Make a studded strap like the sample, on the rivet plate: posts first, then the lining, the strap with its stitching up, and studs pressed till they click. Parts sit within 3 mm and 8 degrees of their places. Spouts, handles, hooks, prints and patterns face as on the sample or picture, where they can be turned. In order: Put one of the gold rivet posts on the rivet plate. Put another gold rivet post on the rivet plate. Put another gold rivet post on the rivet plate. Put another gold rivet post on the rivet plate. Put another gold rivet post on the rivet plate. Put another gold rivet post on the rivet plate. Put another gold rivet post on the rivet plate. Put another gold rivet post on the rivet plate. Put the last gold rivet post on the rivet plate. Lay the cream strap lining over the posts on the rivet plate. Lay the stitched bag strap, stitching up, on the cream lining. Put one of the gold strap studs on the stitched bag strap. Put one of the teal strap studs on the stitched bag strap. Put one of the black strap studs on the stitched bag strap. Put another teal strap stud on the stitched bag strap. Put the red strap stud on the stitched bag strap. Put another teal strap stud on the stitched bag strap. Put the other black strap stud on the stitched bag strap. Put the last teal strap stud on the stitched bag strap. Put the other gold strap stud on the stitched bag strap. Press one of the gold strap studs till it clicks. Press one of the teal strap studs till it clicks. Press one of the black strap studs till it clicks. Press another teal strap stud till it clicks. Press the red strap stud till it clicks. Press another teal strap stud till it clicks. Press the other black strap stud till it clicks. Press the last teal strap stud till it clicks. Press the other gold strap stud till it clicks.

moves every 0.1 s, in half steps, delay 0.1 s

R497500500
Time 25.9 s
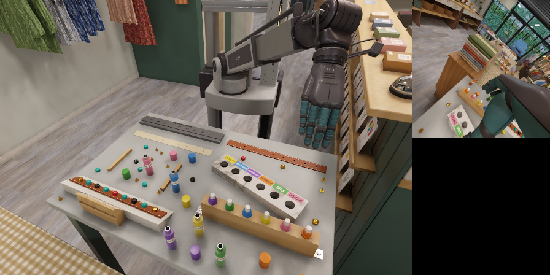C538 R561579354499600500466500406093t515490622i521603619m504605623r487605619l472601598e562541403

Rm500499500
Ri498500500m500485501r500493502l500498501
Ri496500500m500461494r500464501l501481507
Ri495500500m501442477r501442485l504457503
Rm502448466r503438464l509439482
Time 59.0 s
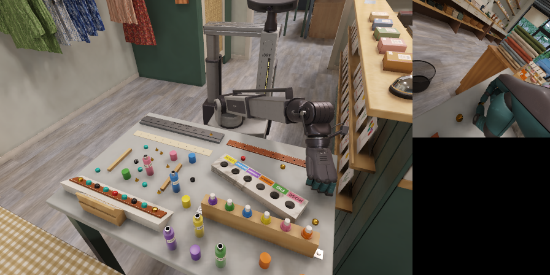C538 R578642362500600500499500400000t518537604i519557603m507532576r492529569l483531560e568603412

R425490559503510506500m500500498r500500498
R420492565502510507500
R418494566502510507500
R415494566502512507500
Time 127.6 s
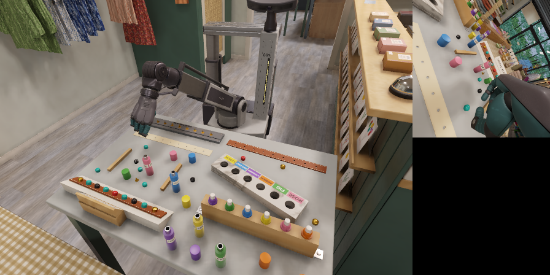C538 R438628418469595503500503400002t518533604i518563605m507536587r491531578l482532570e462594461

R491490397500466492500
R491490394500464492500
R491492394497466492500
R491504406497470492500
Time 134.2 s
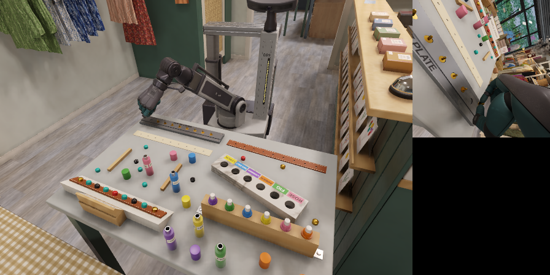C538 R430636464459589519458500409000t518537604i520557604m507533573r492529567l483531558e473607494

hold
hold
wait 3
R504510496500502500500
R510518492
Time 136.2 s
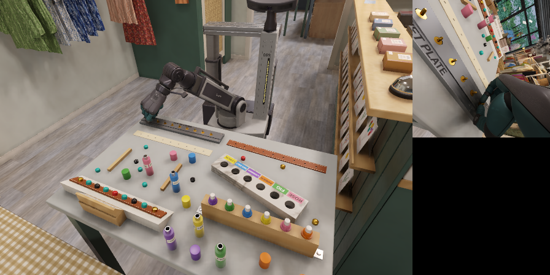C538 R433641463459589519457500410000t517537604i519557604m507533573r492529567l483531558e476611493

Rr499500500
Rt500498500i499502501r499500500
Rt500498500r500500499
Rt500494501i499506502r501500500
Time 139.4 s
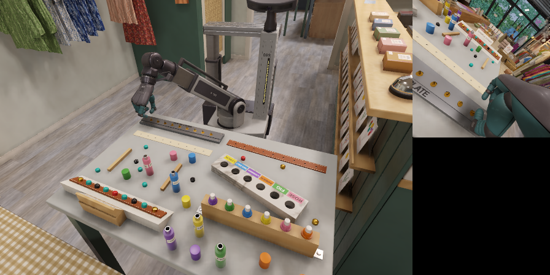C538 R433634459500600500457500410009t517528604i517568605m506536586r492532578l482532570e457601496

R534504418
R534504418499500499500
R531506428
R526510442
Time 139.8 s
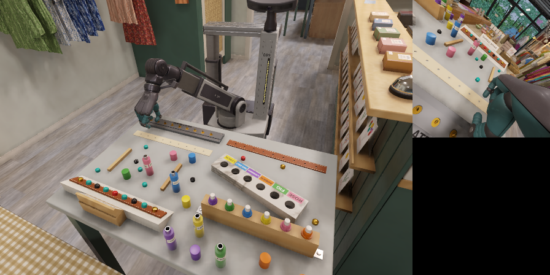C538 R440635442500600500457500410018t517522605i517574605m506536586r492532578l482532570e463601482

R518514457
R509516476
R502516491
hold
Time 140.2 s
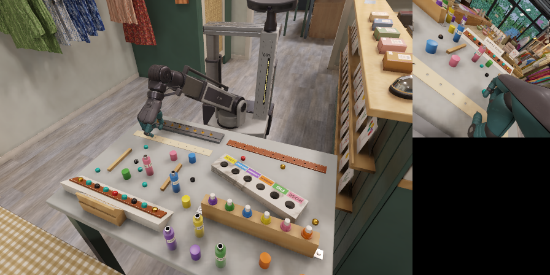C538 R444638432500600500457500410019t517521605i517574605m506536586r492532578l482532570e466603474

R500504500
hold
R499502499
hold
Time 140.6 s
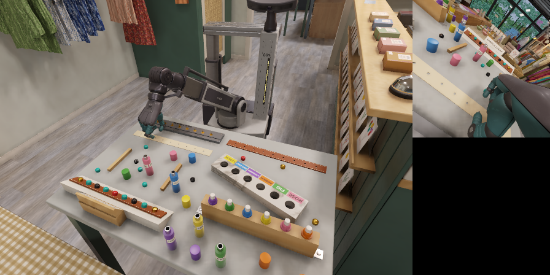C538 R445639432500600500457500410019t517521605i517574605m506536586r492532578l482532570e466604474

hold
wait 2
R499510499500502500500
R499520499
R500522500
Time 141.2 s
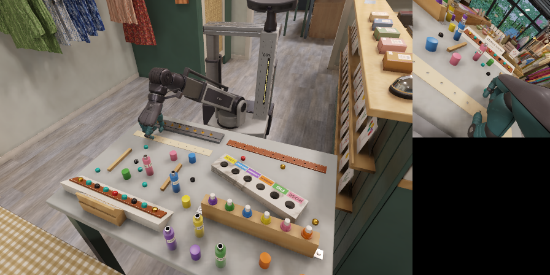C538 R444641432500600500457500410019t517521605i517574605m506536586r492532578l482532570e466605474

R500518500
R499516499
R499514499
R499508499
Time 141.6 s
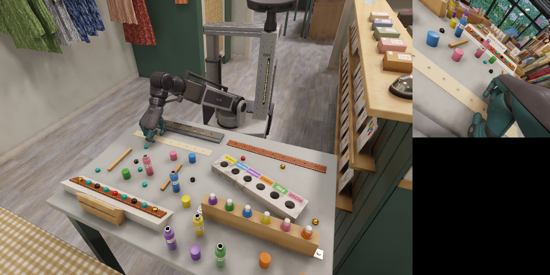C538 R444644432500600500457500410019t517521605i517574605m506536586r492532578l482532570e467609475

R499504499
Rt499500500
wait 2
Rt500503499i500497501
Rt500505499i500496501
hold
Rt501504500i501495500
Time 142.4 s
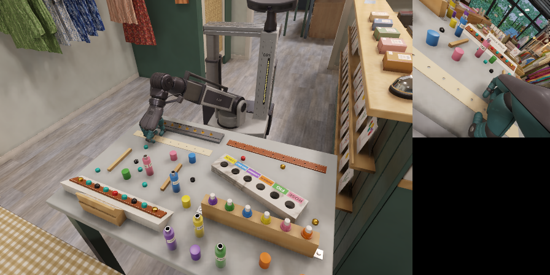C538 R444645432500600499457499410016t517524604i517573605m506536586r492532578l482532570e467610475

Ri501495500
Ri501495500
R500504500t500502500i500495500
Rt499498500i500495500
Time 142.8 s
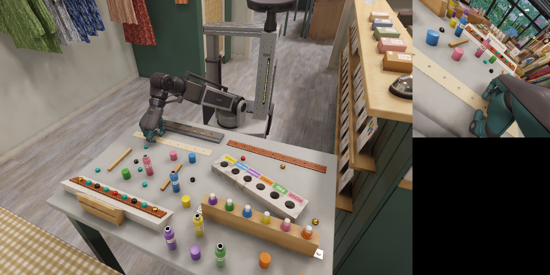C538 R444645432500600499457499410010t518527604i518568605m506536586r492532578l482532570e467610475

Rt500499499i500499500
Rt500502498i500498499m500499498r500499497l500500499
Rt500504498m500498496r500499496l501499497
Rt500504499m500498496l501499496
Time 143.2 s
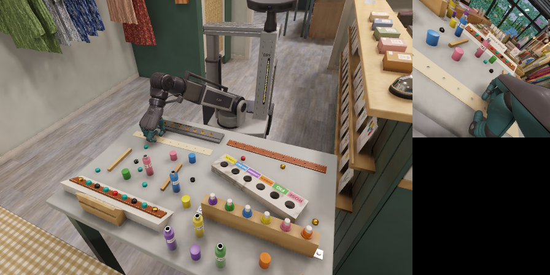C538 R444645432500600499457499410010t517526604i518566605m506536586r492531578l482532570e467610475

Ri500497500m500498496r500499496l501499496
Rm500499496r500499496
Rm500499496r500499496l501500498
R499500499
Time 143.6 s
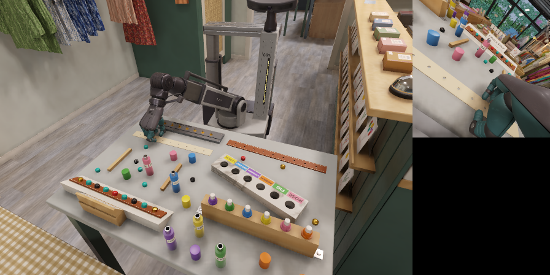C538 R444645432500600499457499410008t517527605i518567605m506534581r492530573l483531565e467610475

R501492499501500499500m500500497r500500496l501501499
R501486499497500489500
R500482497490500478500
R496482499487500469500
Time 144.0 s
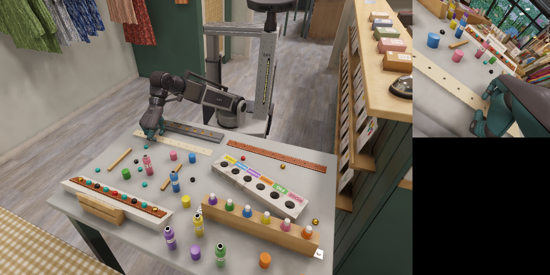C538 R445643432503600498457500410008t517527604i517567606m506534577r492530570l483531562e466608475

R497484500484500467500
R497484500483500465500
R497484500484500464500i501496498
R496486499484500467500
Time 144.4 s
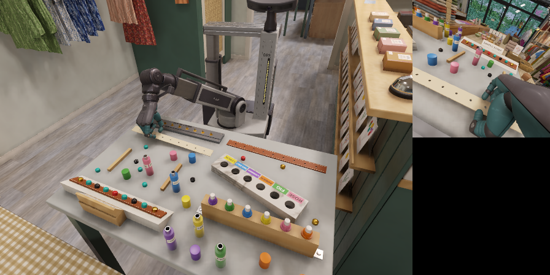C538 R446639432527595487457500410008t517527604i517567606m506534577r492530570l483531562e456607479

R499488499487500469500
R499490499489500474500
R499492499492500482500
R499496499494500489500
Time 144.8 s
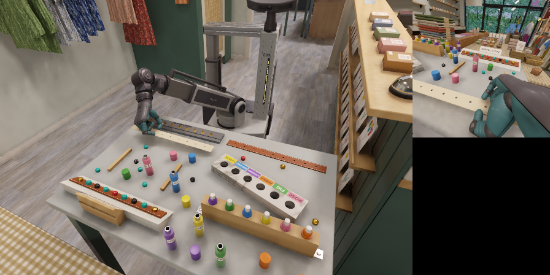C538 R446636432548585478457500410008t517527604i518567606m506534577r492530570l483531562e448609482

hold
R499500499
hold
hold
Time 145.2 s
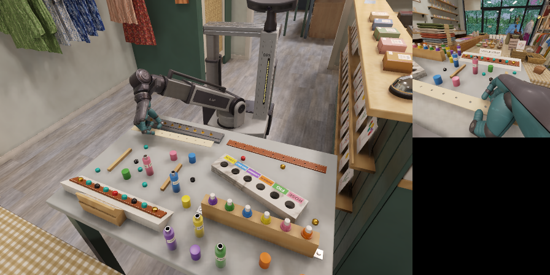C538 R446635432552582475457500410008t517527604i518567606m506534577r492530570l483531562e446610483

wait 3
R503498508
R505496518500502500500
R508494527501502501500
R509492532
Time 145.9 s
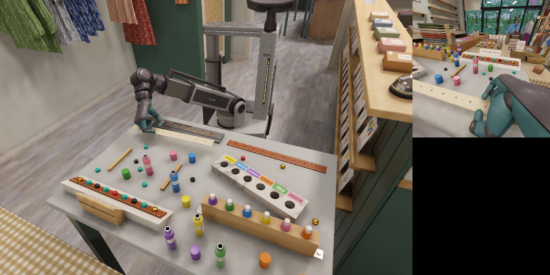C538 R447635434551582475456500410008t517527604i518567606m506534577r492530570l483531562e447610485

R510490542501502501500
R514490547501502501500
R515492546501502501500
R512492543501502501500
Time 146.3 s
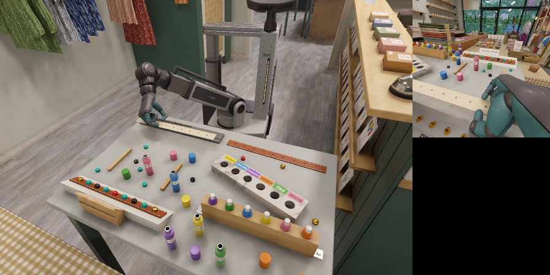C538 R449633443550583475455500411008t517527604i518567606m506534577r492530570l483531562e451608493

R510498536
R507506525
R503510511
R501510501
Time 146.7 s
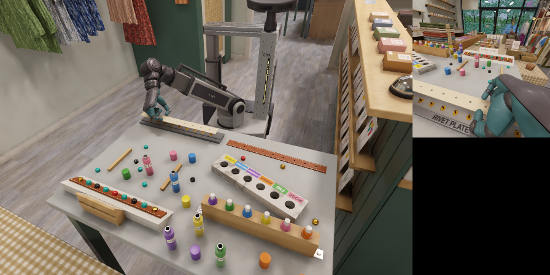C538 R452632451549584474454500411008t517527604i518567606m506534577r492530570l483531562e454608500

R499506499
hold
hold
hold
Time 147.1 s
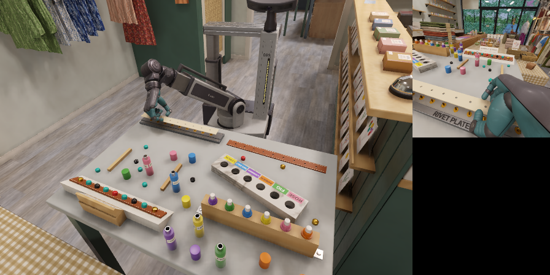C538 R452634451549583475454500411008t517527604i518567606m506534577r492530570l483531562e454609501

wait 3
R501506501
R502510504
R500512508
R502514510
